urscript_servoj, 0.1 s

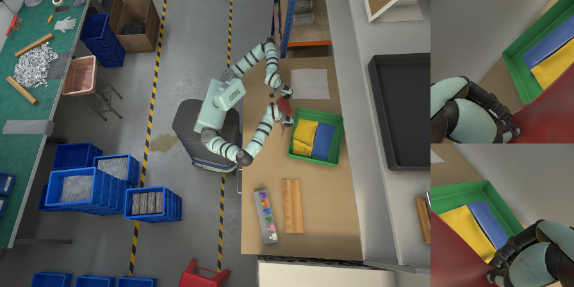R joints 136 57 -80 103 116 -95 96, 556 -34 199, -1 0 -100, 98 20 -1, 0, tips 13 33 104, 18 43 103, 4 41 106. L joints 133 72 -75 119 126 -117 126, 517 146 198, 0 0 -100, -98 -21 0, 0, tips 17 -33 103, 18 -44 104, 3 -38 105. Torso joints 94. Base. Camera 503 -727 1592, -22 32 -92, 95 28 -13
servoj([2.3754, 0.9896, -1.4037, 1.8033, 2.0306, -1.6503, 1.6765]) # right
rq_move(255) # right
set_thumb([0.013, 0.033, 0.104]) # right
set_index([0.018, 0.043, 0.103]) # right
set_middle([0.004, 0.041, 0.106]) # right
servoj([2.3239, 1.2602, -1.3114, 2.0745, 2.1974, -2.0420, 2.1958]) # left
rq_move(255) # left
set_thumb([0.017, -0.033, 0.103]) # left
set_index([0.018, -0.044, 0.104]) # left
set_middle([0.003, -0.038, 0.105]) # left
set_torso([0.094])
set_base([0.000, 0.000, 0.0000])

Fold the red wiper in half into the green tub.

set_thumb([0.017, 0.064, 0.086]) # right
set_index([0.016, 0.029, 0.095]) # right
set_middle([0.004, 0.028, 0.098]) # right
set_thumb([0.017, -0.061, 0.088]) # left
set_index([0.016, -0.025, 0.094]) # left
set_middle([0.005, -0.026, 0.098]) # left
set_base([0.000, 0.000, -0.0001])
